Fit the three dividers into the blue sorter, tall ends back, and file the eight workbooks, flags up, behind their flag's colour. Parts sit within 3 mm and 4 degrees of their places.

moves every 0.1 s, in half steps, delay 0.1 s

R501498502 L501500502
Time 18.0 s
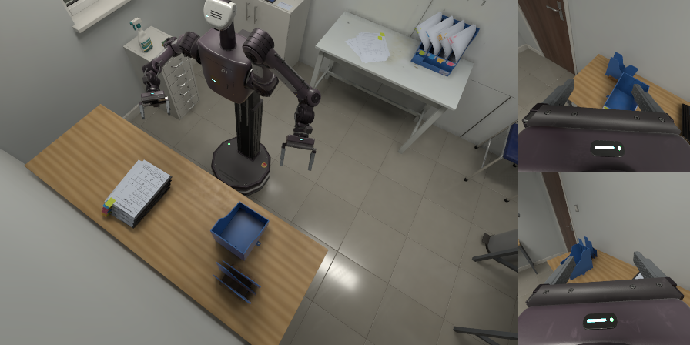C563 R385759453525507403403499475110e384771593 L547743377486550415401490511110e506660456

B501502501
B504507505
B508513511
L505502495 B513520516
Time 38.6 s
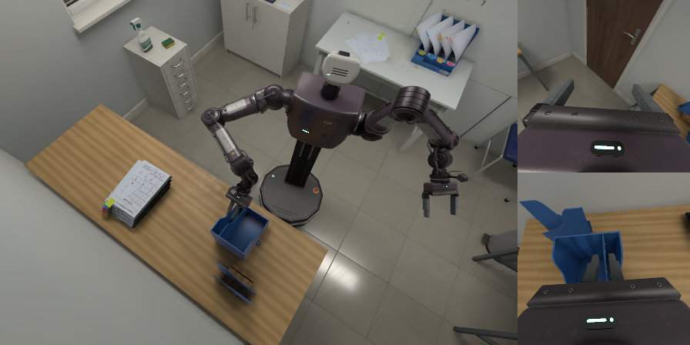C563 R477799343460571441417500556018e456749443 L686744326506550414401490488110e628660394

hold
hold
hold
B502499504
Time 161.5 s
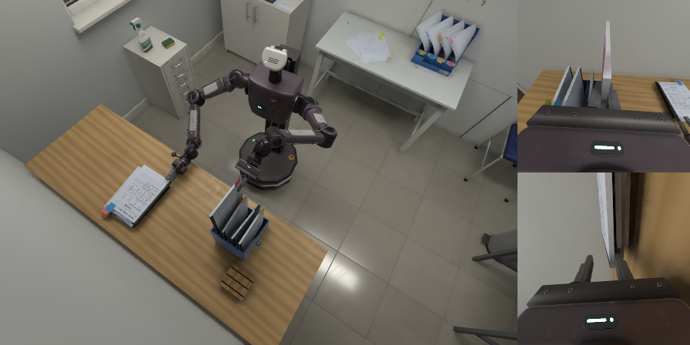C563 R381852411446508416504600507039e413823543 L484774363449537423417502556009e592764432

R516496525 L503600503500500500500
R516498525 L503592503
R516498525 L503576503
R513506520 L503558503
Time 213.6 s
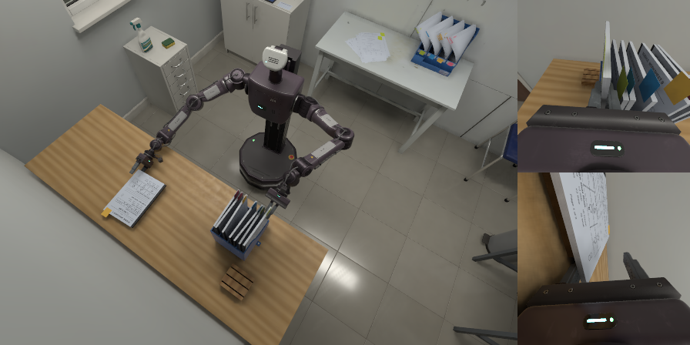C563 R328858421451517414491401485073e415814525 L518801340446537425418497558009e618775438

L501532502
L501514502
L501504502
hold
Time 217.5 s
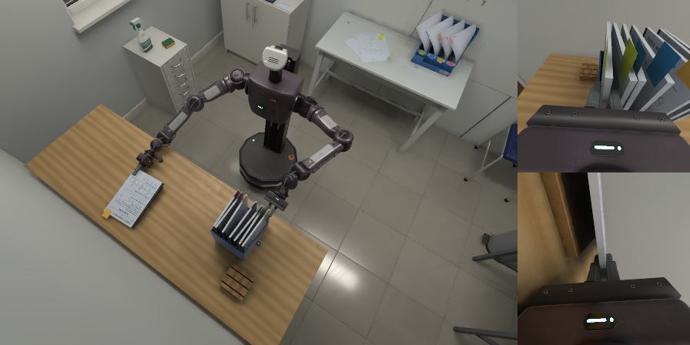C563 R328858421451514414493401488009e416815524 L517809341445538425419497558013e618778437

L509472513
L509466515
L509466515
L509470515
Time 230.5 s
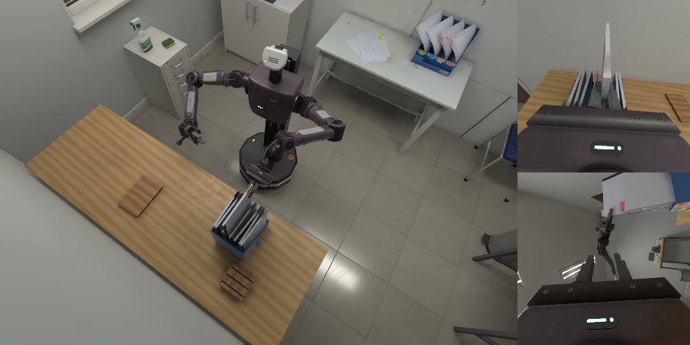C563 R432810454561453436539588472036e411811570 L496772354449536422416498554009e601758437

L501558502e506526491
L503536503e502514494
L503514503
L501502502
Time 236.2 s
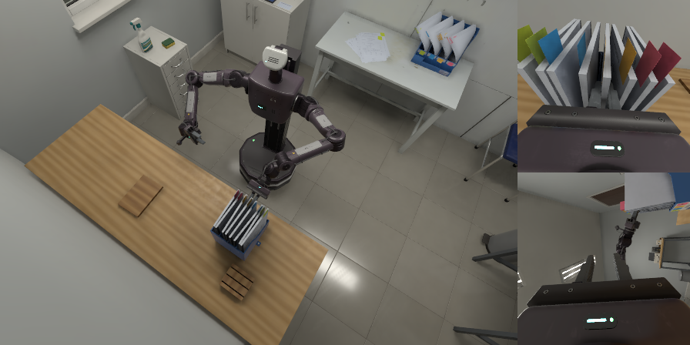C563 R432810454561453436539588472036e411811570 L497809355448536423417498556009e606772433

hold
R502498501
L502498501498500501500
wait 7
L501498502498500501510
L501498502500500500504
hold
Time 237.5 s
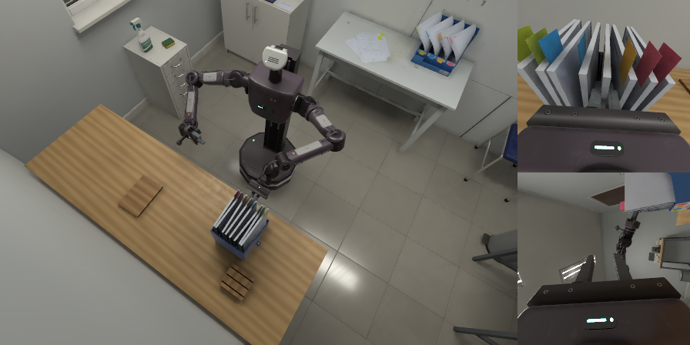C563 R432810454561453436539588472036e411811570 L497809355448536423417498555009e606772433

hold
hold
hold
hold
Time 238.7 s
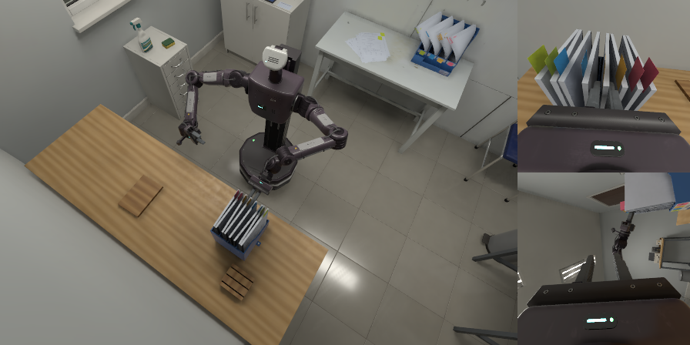C563 R432810454561453436539588472036e411811570 L498802358448537423417498555013e608770435

L499498510
hold
hold
L503498503
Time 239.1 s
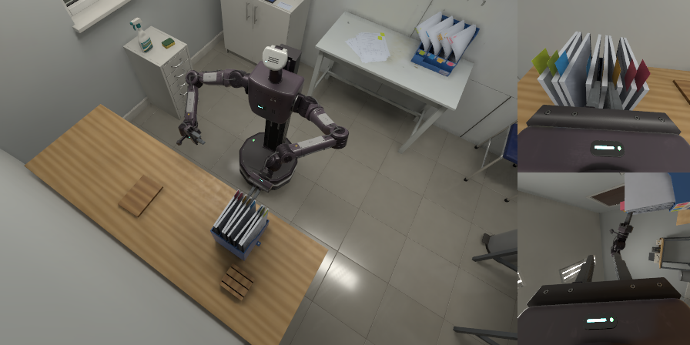C563 R432810454561453436539588472036e411811570 L498800360448537423417498555013e608769435

hold
hold
hold
L503498503
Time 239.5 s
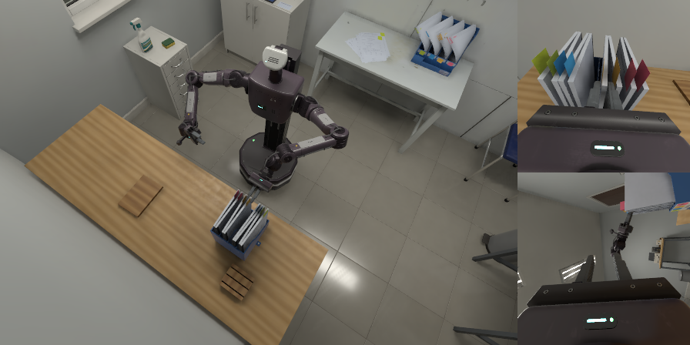C563 R432810454561453436539588472036e411811570 L498800360448537423417498555013e609769435

L509498513
L518498525
L526498536
L530496543
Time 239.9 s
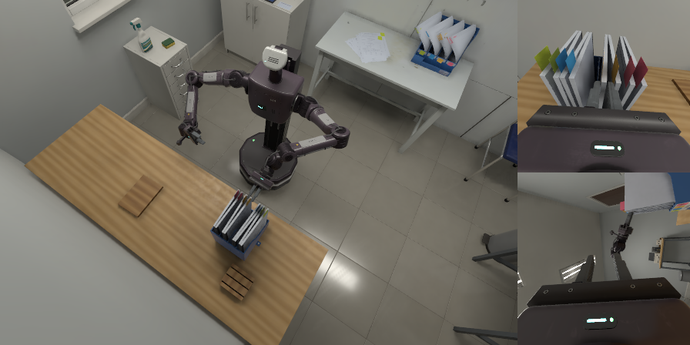C563 R432810454561453436539588472036e411811570 L500800363448537423417498556013e611770436

L539488558e538500520
L548482570e546498529
L549472573
L545468565
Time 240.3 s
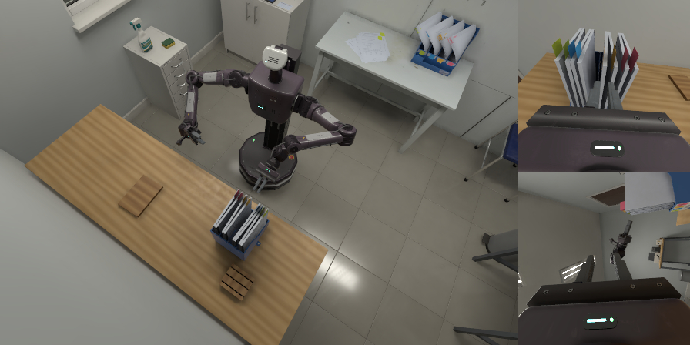C563 R432810454561453436539588472036e411811570 L508798375448536423417498555013e620770441

L533472548
L521480532
L511490515
hold
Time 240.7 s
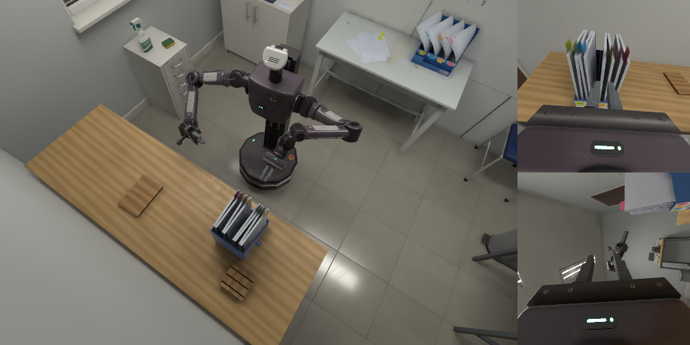C563 R432810454561453436539588472036e411811570 L515792386448536423417498556013e627771446

hold
hold
hold
L504490485503502495540
L506480460509504488540
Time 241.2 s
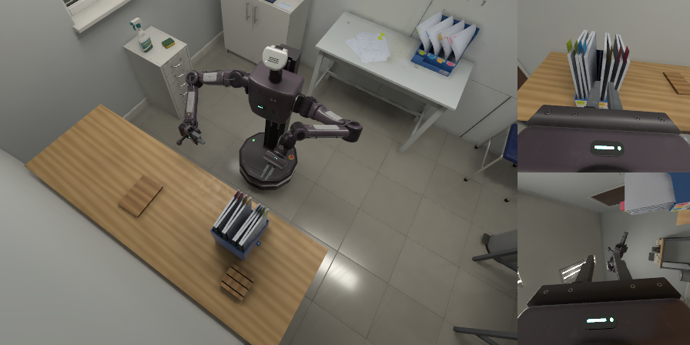C563 R432810454561453436539588472036e411811570 L516792386448537423417498555013e627771446

L511468435512504478540
L516458413512504468540e448448484
L520452398509500459540
L524450391504496453540
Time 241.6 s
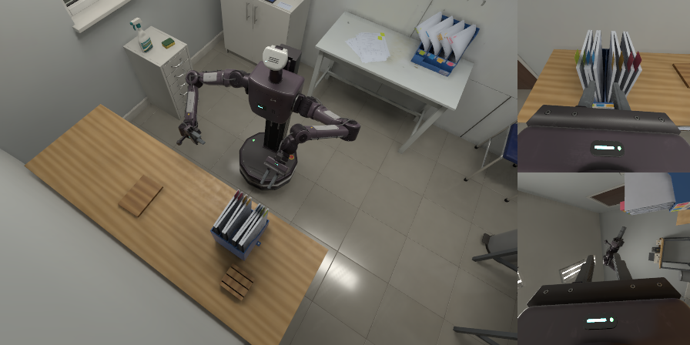C563 R432810454561453436539588472036e411811570 L518785372453551428419507558038e621764444

L522454392500490451528
L520460398497484450500e356434496
L515468419491484454500e361452501
L512472439489484464500e382478502
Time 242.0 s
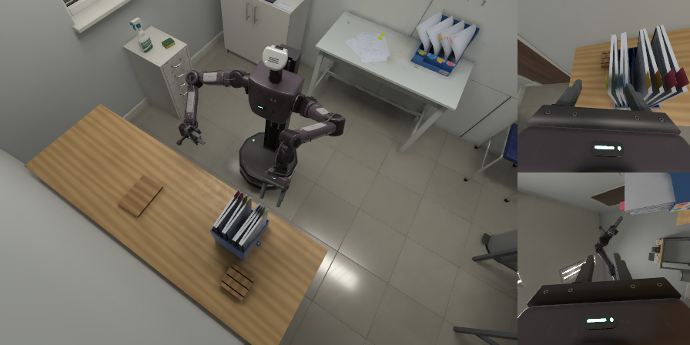C563 R432810454561453436539588472036e411811570 L522776348479565427423535554080e595750441

L509486459492486475500
L507492475494490484500
L505498489496494491500
hold
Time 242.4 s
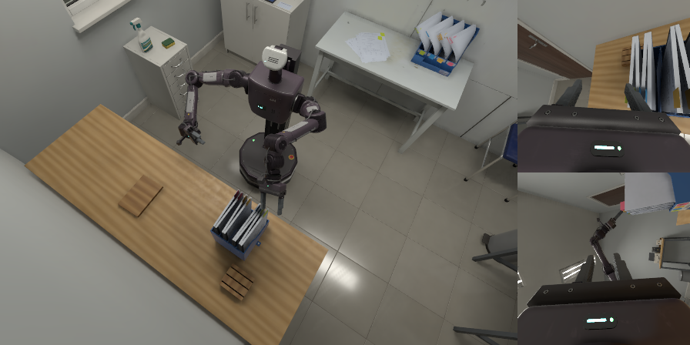C563 R432810454561453436539588472036e411811570 L523772338499563423428553544080e576746442

L504498501
hold
hold
hold
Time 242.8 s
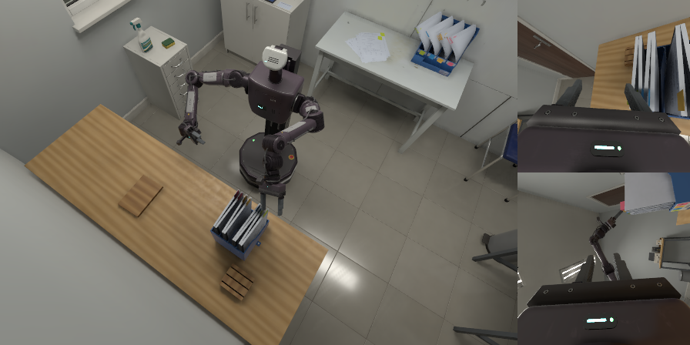C563 R432810454561453436539588472036e411811570 L523772337501563422428554543080e574747442

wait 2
L505502503
hold
L504500501
hold
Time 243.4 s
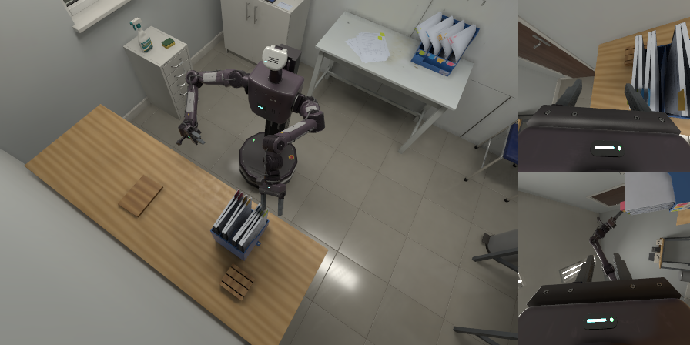C563 R432810454561453436539588472036e411811570 L523773338501563422428554543080e575747442

hold
hold
B506500499
B515500497
B526500495
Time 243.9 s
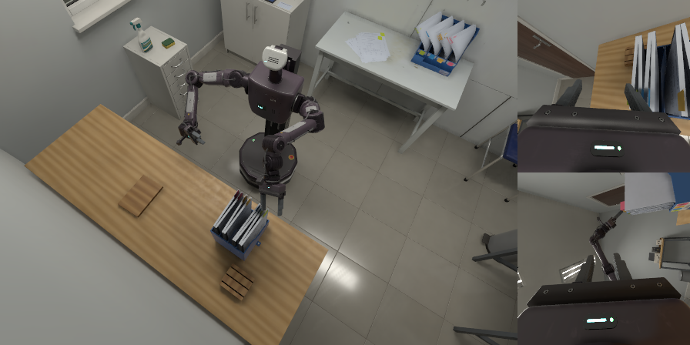C563 R432810454561453436539588472036e410811569 L523772337500563422428554543080e574747441

B534500493
B541500492
B544500491
B543499491
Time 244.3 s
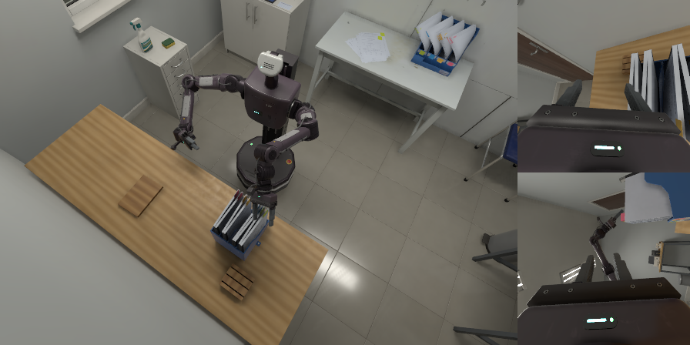C563 R423810443559453435538588472036e404811559 L512773324499563422429554545080e565747428

B540499492
B535500493
B528500494
B518500496
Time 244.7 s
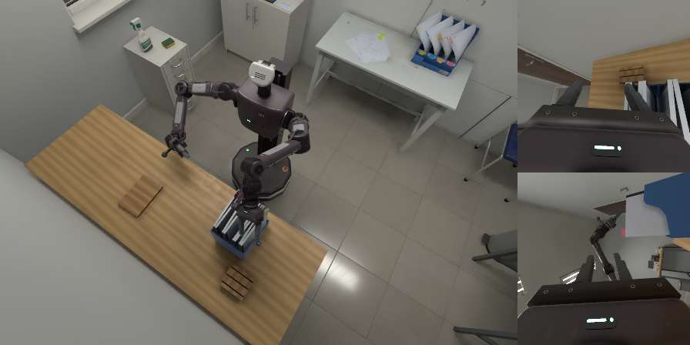C563 R412810430558453433538588471036e396811547 L498773309497563422430554546080e554747412

B508500498
hold
hold
hold
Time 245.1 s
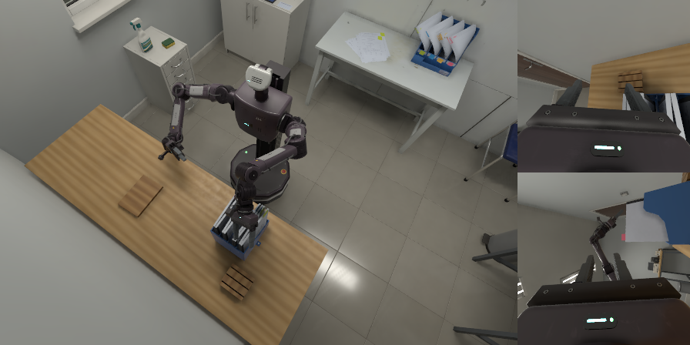C563 R409810427557453433537588470036e394810544 L494772306496563422430554547080e551746407

hold
hold
hold
hold
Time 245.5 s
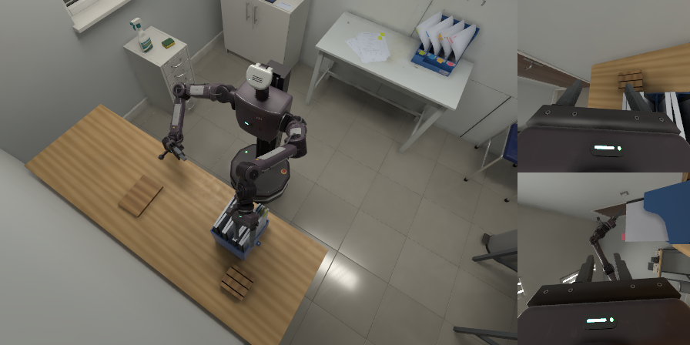C563 R409810427557453433537588470036e394811544 L494773306496563422430554547080e551747407

hold
hold
L505516503
L505532503
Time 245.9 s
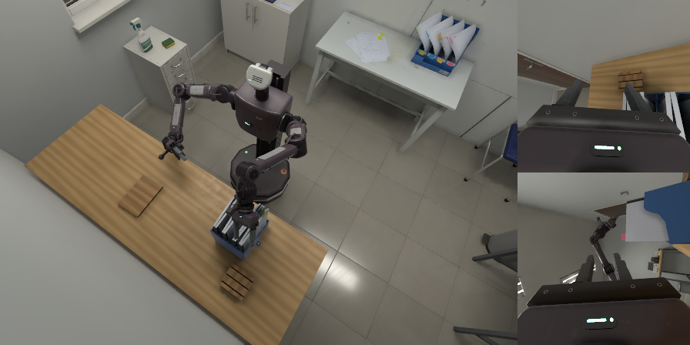C563 R409810427557453433537588470036e394811544 L494772306496563422430554547080e551747407

L506542502
L506546502
L504542501
L503534503
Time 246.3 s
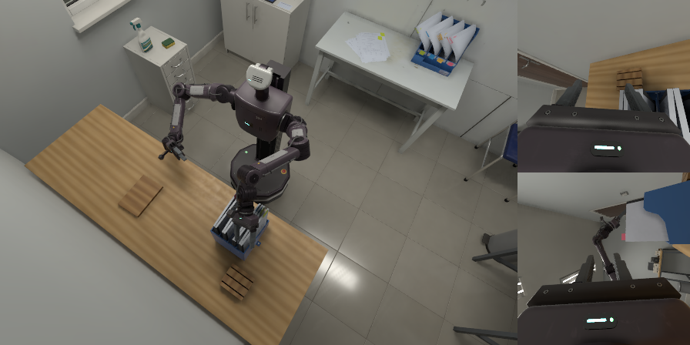C563 R409810427557453433537588470036e394811544 L494781306496563422430554547080e555749405

L503524503
L503516503
L502510501
L502506501
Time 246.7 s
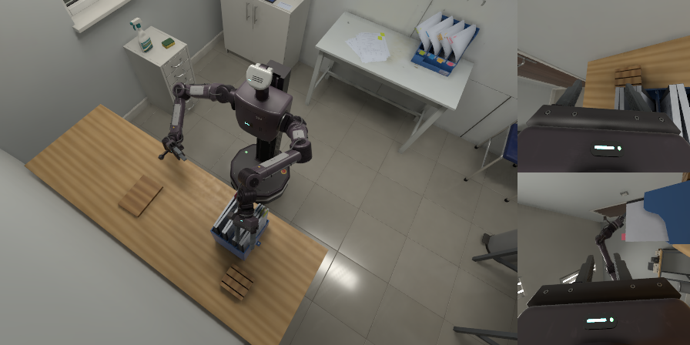C563 R409810427557453433537588470036e394811544 L494787306496563422430554547080e557751403

L501502502
L501500504
L498500506
L498498506
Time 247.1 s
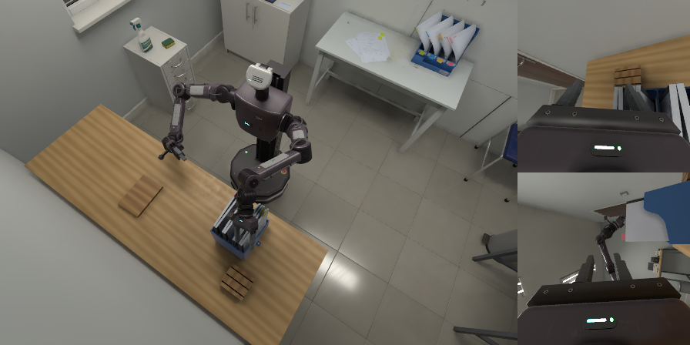C563 R409810427557453433537588470036e394811544 L494788306496563422430554547080e557751403

L499498504
L499498504
L498500506
L498500506
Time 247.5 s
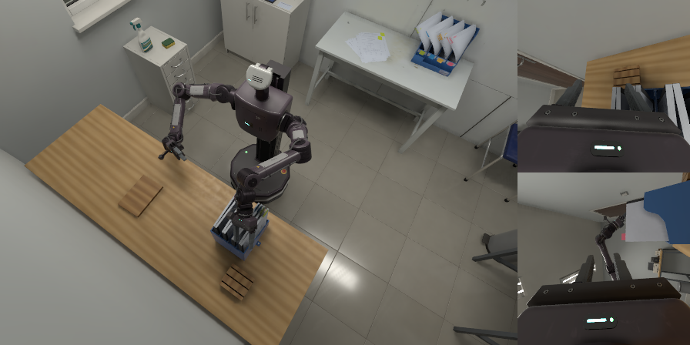C563 R409810427557453433537588470036e394811544 L493788307496563422430554547080e556751403

L499500504
L499498504
L499498504
hold
